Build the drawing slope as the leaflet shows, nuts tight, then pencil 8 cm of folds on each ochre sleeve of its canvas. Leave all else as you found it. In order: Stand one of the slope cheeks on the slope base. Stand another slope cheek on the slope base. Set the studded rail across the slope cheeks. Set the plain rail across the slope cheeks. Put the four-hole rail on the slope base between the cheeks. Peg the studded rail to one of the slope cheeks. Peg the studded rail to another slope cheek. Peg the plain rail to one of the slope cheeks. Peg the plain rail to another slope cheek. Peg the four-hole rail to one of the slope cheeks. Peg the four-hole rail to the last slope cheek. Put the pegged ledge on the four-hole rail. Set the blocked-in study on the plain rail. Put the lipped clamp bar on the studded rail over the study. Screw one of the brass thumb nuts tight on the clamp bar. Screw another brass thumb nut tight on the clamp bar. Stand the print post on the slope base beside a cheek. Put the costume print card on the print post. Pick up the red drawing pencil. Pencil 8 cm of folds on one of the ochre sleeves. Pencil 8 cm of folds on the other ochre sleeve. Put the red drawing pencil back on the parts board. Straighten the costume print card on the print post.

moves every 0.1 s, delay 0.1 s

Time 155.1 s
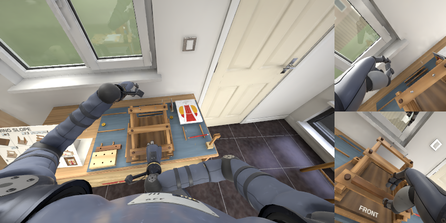C552 R476655307493591541493458591028t515525624i524569626m507568625r490541561l478539556e563615276 L455605364502597525498525403000t533422594i529390621m505460564r490462559l478463555e395599290 E506552

R544489527494503501500l500500503e542483509 L553497518
R546494527494503500500r500500502e544481505 L553498517499499500500
R546496527495502500500r500499501e542479503 L552498516499499500500
R545498529495502500500l501500501e541478501 L552499515499499499500
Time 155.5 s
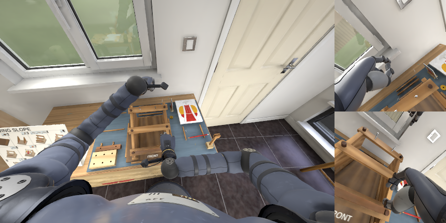C552 R495650318494594533497466594028t515525624i524569626m507568625r490542565l478539559e582607279 L478603371502597524499524403000t533422594i529390621m505460564r490462559l478463555e416600303 E506552

R545499530494503501500r500499501e538477499 L552500515499499499500
R544502531494503501500r500499501e534477498 L552501515499499499500e544487518
R543504532494503501500e530478497 L552502515499499499500e543484516
R542507533494503501500e525479498 L552504515499499499500e545485512
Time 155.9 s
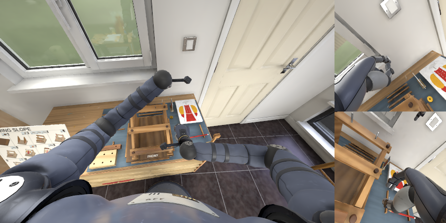C552 R512650330494596526500474596028t515525624i524569626m507568625r490541566l479539560e594599278 L498604377502598522501522402000t533422594i529390621m505460564r490462559l478463555e432597309 E506552

R540508534495503501500e520481499 L552507513498499499500
R539511535495503501500e514483500 L552511512498499499500e545482506
R538513536494502501500 L550515511498499499500e539474507
R536515537494502501500 L540526506498498499500e529476506
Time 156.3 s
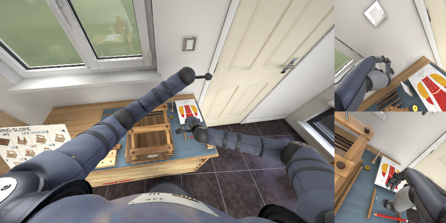C552 R532655346494598517505483598028t515525624i524569626m507568625r490540566l479539560e604589278 L524608384503598518503518402000t533422594i529390621m505460564r490462559l478463555e457586314 E506552

R535515537494503501500 L527538501498498499500e518484504
R535515537495503501500 L507545494497499499500e499496503
R535514538495503501500 L487547489497498498500e481504504
R536513537494503501500 L475548486496498498500e471506504
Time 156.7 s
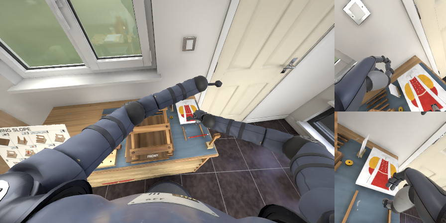C552 R548662362492599508509493599028t515525624i524569626m507568625r490540566l479539560e603585282 L533624383502599515505515401000t533422594i529390621m505460564r490462559l478463555e458582316 E506552

R536512535494502501500 L471546485495498499500e471511500
R534511531495502501500 L472546486495498499500e475518495
R529511526496502501500 L474546487496498500500
R518506516498502501500 L476547489496498500500
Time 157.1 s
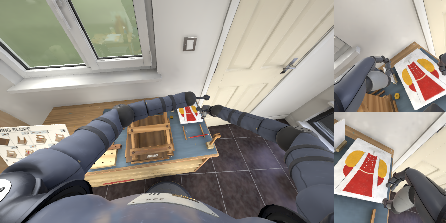C552 R564668377490600499513502599028t515525624i524569626m507568625r490540566l479539560e597582290 L522645376503600509509508401000t533422594i529390621m505460564r490462559l478463555e447589314 E506552

L479548490495498500500
L485545493495498499500
L491540496496498499500e505511492
L496525498
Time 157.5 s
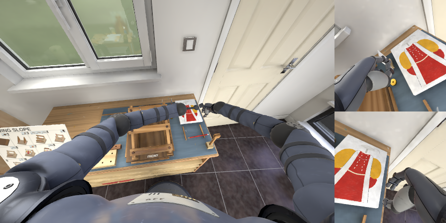C552 R566669379490599499514503599028t515525624i524569626m507568625r490540566l479539560e596582290 L514665373504600502512501401000t533422594i529390621m505460564r490462559l478463555e446597309 E506552

R501501500
L500500500
hold
hold
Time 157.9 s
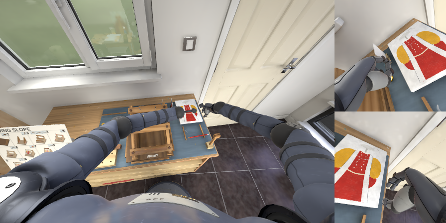C552 R567669379490599499514503599028t515525624i524569626m507568625r490540566l479539560e596582290 L513669372504600501513500401000t533422594i529390621m505460564r490462559l478463555e446597309 E506552

hold
Rt503502500i500503500m499501500
Rt526514498i501518501m500512503r500500502l500500501
Rt546533487i503549491m500536504r498507531l500499511
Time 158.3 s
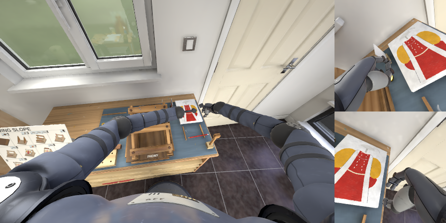C552 R566669379490599499514503599029t522528625i524574626m506571626r490540567l479539560e596582290 L513669372504600501513500401000t533422594i529390621m505460564r490462559l478463555e446597309 E506552

Rt548550470i502559481m499565491r494546554l493517538
Rt524559458i501552472m498563481r489590537l483558540
Rt496551460i500527481m498544477r492595501l477580514
Rt486530477i500512489r499561478l485565489
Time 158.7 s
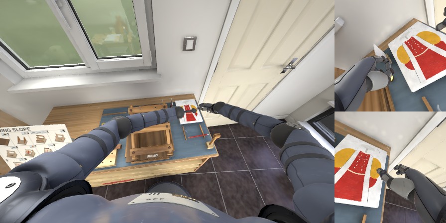C552 R566669379490599499514503599034t569591583i526638602m505642612r480621616l463590605e596582290 L513669372504600501513500401000t533422594i529390621m505460564r490462559l478463555e446597309 E506552

Rt491510494i500501499m499510491r502514491l496524488
Rt495498505i501494506m500486510r502494505l501505496
Rt494489513i502484514m500428518r504450520l503481512
Rt485483516i503480516m501394484r507409494l512440508
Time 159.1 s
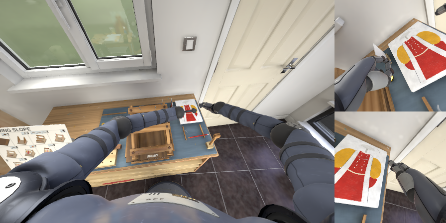C552 R566669379490599499514503599017t558597582i527634606m505626621r483624613l460614594e596582290 L513669372504600501513500401000t533422594i529390621m505460564r490462559l478463555e446597309 E506552

Rt475482513i502478514m501414447r507411455l518422477
Rt477489507i501486508m501461442r503450441l514443453
Rr501489459l508479459
Ri499496502m500500491l503499483
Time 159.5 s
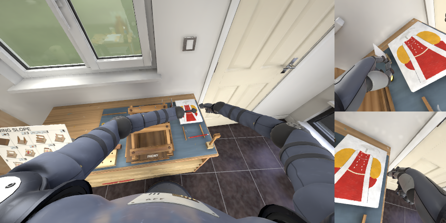C552 R567669379490599499514503599000t531586597i529613620m505540567r490537564l477536561e596582290 L513669372504600501513500401000t533422594i529390621m505460564r490462559l478463555e446597309 E506552

Rt502493497m500501497r500500494l501501495
R500507500t501498499l501501496 L500508500
R500523499500499500500t500497500i500499500m500500499l501500498 L500523500499500500500
R499531499t500498500l500500498 L501531499
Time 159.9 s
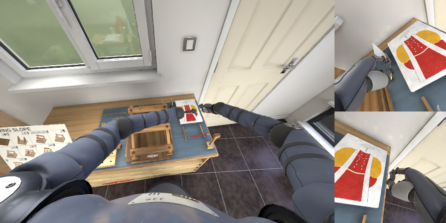C552 R567673379490599498513503599000t533580594i528610621m505541564r490537558l478537555e594585291 L513674372504600500513500401000t533422594i529390621m505460564r490462559l478463555e449598308 E506552

R499525500 L501525500
R497514500 L502515501
R495506499 L505506501
R493501498 L507501500
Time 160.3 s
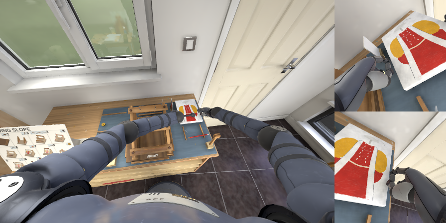C552 R565681379490599498513503599000t533578594i529610621m505540564r490537558l478537554e589589291 L514681372504600500513499401000t533422594i529390621m505460564r490462559l478463555e455600305 E506552

R493499499 L507499500
R494500499 L506499501
R495500500
R496499500502499500500i503499501 L503498500501501500500i503500500
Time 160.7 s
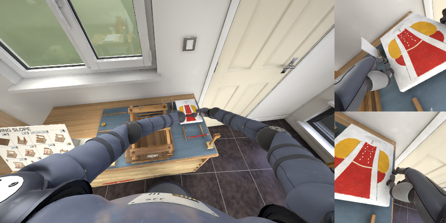C552 R564681378490599498514503599000t533578594i526611621m505540564r490537558l478537554e589589291 L516681373504600500513500401000t533422594i526390621m505460564r490462559l478463555e457600305 E506552

R496497499504499500500 L502496499504501501500
R497493498507499501500i504498501 L502493498507501501500i504500500
R497490498510499502500i504499500 L503489498510501501500
R497487498511499502500i505498500 L503485498512501501500i505499499
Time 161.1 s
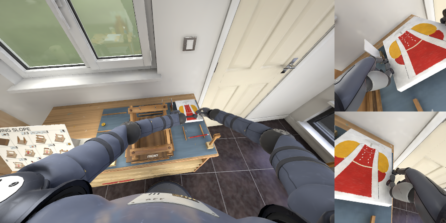C552 R564678378489599508514493599000t533578594i527611621m505540564r490537558l478537554e593591287 L516679373502600509514509401000t533422594i526391622m505460564r490462559l478463555e455601304 E506552

R497482498512498502500 L503482498512501501500i506499499e489498503
R496476494511498502500i505498500 L502477494510501501500t500500501
R493470485509499502500i505498500e525498477 L500469485509502501500i506499499
R491465478508498501500 L499464477507502501500t500501501
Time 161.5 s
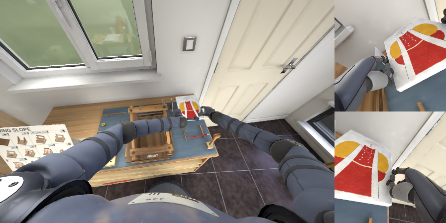C552 R563669376488597523515479597000t533578594i527610621m505540564r490537558l478537554e601593277 L515669370500597525514524404000t533422594i527391621m505460564r490462559l478463555e447601305 E506552

R491463475507498501500i506498501 L498462474507501501500
R489465473506498501500i506497501 L496464473507501501500i506499500
R485468471506498502500i506497501 L493467471506502501500i506499500e478496503
R480472469506498501500 L488471470505502501500
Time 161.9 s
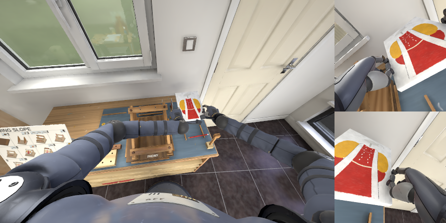C552 R560654365486594532516470594000t533578594i528610621m505540564r490537558l478537554e611591267 L512654359499594534514534407000t533422595i528391622m505460564r490462559l478463555e437600307 E506552

R474476467505497501500 L482476468505502501500i506498499
R468481466504497501500 L477481465504502501500
R465485465504498501500e501506489 L474484464504502501500i507497499e471500495
R464487464504498500500e498508492 L472486465504502501500e472498495
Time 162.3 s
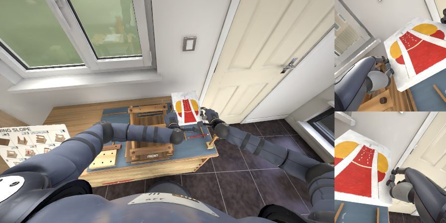C552 R551646353486591538516464592000t533578594i528610621m505540564r490537558l478537554e614592260 L503646347498592539513539409000t533422595i528391622m505460564r490462559l478463555e428601305 E506552

R464488464504497500500e496511492 L472487466504502501500i507498498e473499493
R463489465504497500500i506498501e493514493 L472488466503502501500i507500499e473499491
R462491466503497501500e489516495 L470490466503502501500i507499498e473499490
R460493468503497501500e484519497 L468493468503502501500e472497489
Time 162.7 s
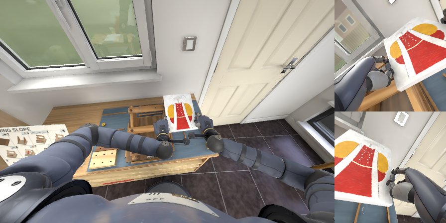C552 R536641337485589544516459590000t533578594i528610622m505540564r490537558l478537554e610598256 L487641331497589545513545412000t533422595i528390621m505460564r490462559l478463555e412600301 E506552

R458497470503497500500i507498500e479522499 L467497471503502501500t500499499e470497486
R457500472e475524500 L466500473i508498499e465502475
R457504474502497500500e471525501 L464503476501502501500i508499499e461505464
R456506476e468524501 L464505477502502501500e461498466
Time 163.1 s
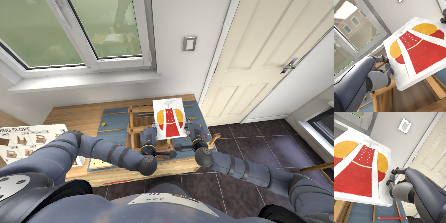C552 R522640327484587546517456588000t533578594i528611621m505540564r490537558l478537554e603606255 L473641321497588547513547413000t533422594i528389621m505460564r490462559l478463555e401600294 E506552

R455507477i507497500e466523500 L463507478e464489474
R456508478501497499500e465522500 L464508480501502501500t500501501e467484478
R457508480502497499500i507496501e465519499 L465508482501502501500e469482480
R460509485e467516500 L468508486i508499500e473480483
